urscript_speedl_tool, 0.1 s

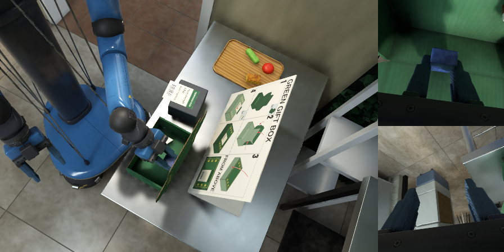R -328 852 190, 37 82 -44, 76 0 65, 70. L 25 914 233, 63 70 -34, 47 0 88, 32. Base. Camera 991, 9 93 37, 100 -9 0

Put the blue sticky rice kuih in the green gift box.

speedl(in_tool([0.000, 0.000, 0.000, 0.00, 0.00, 0.00]), a=5) # right
rq_move(65) # right
speedl(in_tool([0.102, -0.002, 0.103, 0.00, 0.00, 0.00]), a=5) # left
rq_move(176) # left
set_base([0.000, 0.000, 0.00])
